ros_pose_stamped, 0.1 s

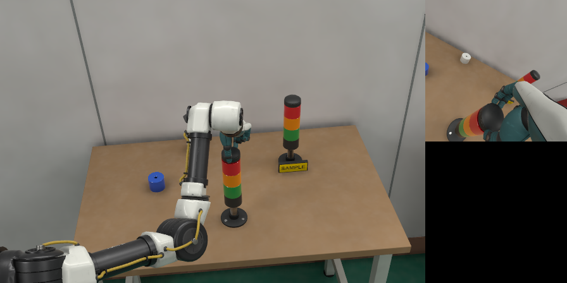R 527 -572 1090, -1 1 -100, 98 -21 -1, 47, tips 14 15 124, 24 78 125, 6 78 125, -10 43 57, -22 41 52. Base. Camera -618 -553 2021, 79 2 -61, -2 -100 -6
pose: {position: {x: 0.5269, y: -0.5724, z: 1.0896}, orientation: {x: -0.778, y: -0.629, z: 0.000, w: 0.006}}
gripper: {position: 0.0475}
thumb: {thumb_x: 0.0143, thumb_y: 0.0152, thumb_z: 0.1241}
index: {index_x: 0.0238, index_y: 0.0776, index_z: 0.1252}
middle: {middle_x: 0.0062, middle_y: 0.0777, middle_z: 0.1252}
ring: {ring_x: -0.0099, ring_y: 0.0426, ring_z: 0.0574}
little: {little_x: -0.0216, little_y: 0.0409, little_z: 0.0524}
base: {forward: 0.0000, left: 0.0000, turn_left: 0.000}

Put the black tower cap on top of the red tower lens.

pose: {position: {x: 0.5270, y: -0.5720, z: 1.0886}, orientation: {x: -0.913, y: -0.407, z: -0.001, w: 0.007}}
gripper: {position: 0.0328}
thumb: {thumb_x: 0.0154, thumb_y: 0.0227, thumb_z: 0.1234}
index: {index_x: 0.0235, index_y: 0.0731, index_z: 0.1250}
middle: {middle_x: 0.0062, middle_y: 0.0724, middle_z: 0.1243}
ring: {ring_x: -0.0100, ring_y: 0.0427, ring_z: 0.0572}
little: {little_x: -0.0211, little_y: 0.0409, little_z: 0.0526}
